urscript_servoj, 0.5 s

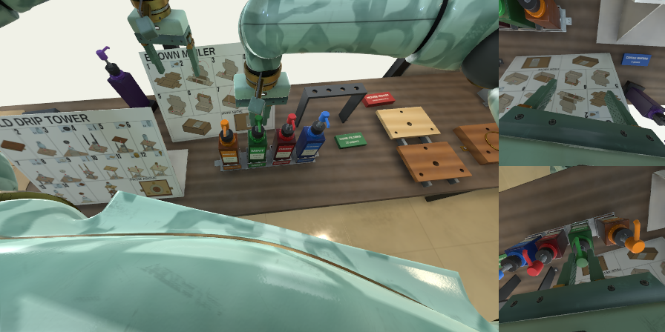R joints 104 3 -99 90 127 -97 99, 419 58 222, 1 1 -100, -30 95 0, 21. L joints 107 53 -95 96 133 -113 87, 500 298 273, 0 0 -100, -12 99 0, 90. Torso joints 351. Base. Camera 122 14 566, 42 10 -90, 22 -97 0
servoj([1.8174, 0.0452, -1.7260, 1.5757, 2.2185, -1.6999, 1.7238]) # right
rq_move(207) # right
servoj([1.8624, 0.9231, -1.6624, 1.6758, 2.3256, -1.9643, 1.5177]) # left
rq_move(46) # left
set_torso([0.351])
set_base([0.000, 0.000, 0.0000])

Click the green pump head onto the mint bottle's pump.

servoj([1.8054, 0.0468, -1.7321, 1.5784, 2.2018, -1.6899, 1.7221]) # right
rq_move(172) # right
servoj([1.8607, 0.9227, -1.6624, 1.6754, 2.3243, -1.9632, 1.5171]) # left
set_base([0.000, 0.000, -0.0003])
